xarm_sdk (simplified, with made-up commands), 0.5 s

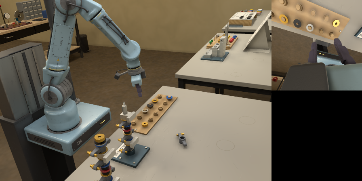R 364 226 156, 12 7 -99, 50 -87 0, 42. Base. Camera 911 -698 666, -47 77 -43, 87 49 -9
arm.set_servo_cartesian([363.7, 225.9, 156.1, 179.9, -7.8, 29.7])
arm.set_gripper_position(501)
base.move(0.0, 0.0, 0.0)

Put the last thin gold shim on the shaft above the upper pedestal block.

arm.set_servo_cartesian([354.8, 335.1, 115.8, 179.8, -1.9, 44.9])
